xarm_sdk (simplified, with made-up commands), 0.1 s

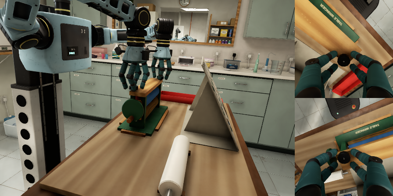R 438 -131 185, 0 0 -100, 32 95 0, 30, tips 19 -23 131, 19 23 131, -19 23 131, -19 -23 131. L 475 130 183, 0 0 -100, -66 75 0, 30, tips 19 23 131, 19 -23 131, -19 -23 131, -19 23 131. Base. Camera 666 -779 340, -25 93 -28, 96 28 6
right.set_servo_cartesian([437.8, -130.7, 184.7, 179.9, 0.1, 161.3])
right.set_gripper_position(227)
right.move_thumb(18.6, -22.8, 131.3)
right.move_index(18.6, 23.2, 131.3)
right.move_middle(-18.6, 23.2, 131.3)
right.move_ring(-18.6, -23.2, 131.3)
left.set_servo_cartesian([474.9, 130.3, 183.0, 180.0, -0.1, -138.7])
left.set_gripper_position(228)
left.move_thumb(18.6, 23.2, 131.0)
left.move_index(18.6, -23.0, 131.2)
left.move_middle(-18.6, -23.0, 131.2)
left.move_ring(-18.6, 23.0, 131.2)
base.move(0.0, 0.0, 0.0)

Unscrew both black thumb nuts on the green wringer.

right.set_servo_cartesian([437.9, -130.6, 182.2, 180.0, 0.1, 161.3])
right.set_gripper_position(231)
right.move_thumb(18.6, -23.0, 131.3)
right.move_index(18.6, 23.1, 131.4)
right.move_middle(-18.6, 23.1, 131.4)
right.move_ring(-18.6, -23.1, 131.4)
left.set_servo_cartesian([475.0, 129.9, 181.7, 180.0, -0.1, -138.7])
left.set_gripper_position(231)
left.move_thumb(18.6, 23.3, 131.0)
left.move_index(18.6, -23.3, 131.3)
left.move_middle(-18.6, -23.3, 131.3)
left.move_ring(-18.6, 23.4, 131.3)
